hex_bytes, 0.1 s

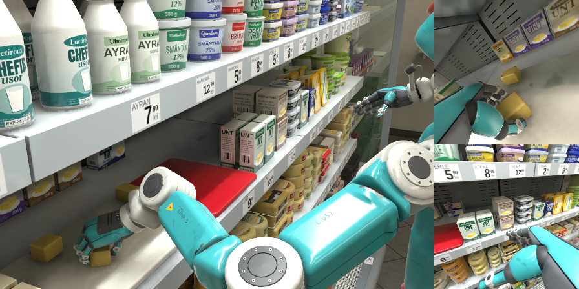R 325 271 960, -78 57 -26, -31 1 95, 63, tips 10 -8 81, 14 69 82, 3 70 83, -8 70 80, -19 69 68. L -182 390 607, -25 92 29, 96 19 22, 28, tips 10 -10 82, 14 -48 83, 3 -48 83, -8 -46 81, -18 -46 72. Camera 421, 0 34 94, 100 0 0

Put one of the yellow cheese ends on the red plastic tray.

800800800800800800000800800800800800800800800800800800800800800800800800800800800800D368027C77ED80081D7F980080080080080080080080C800
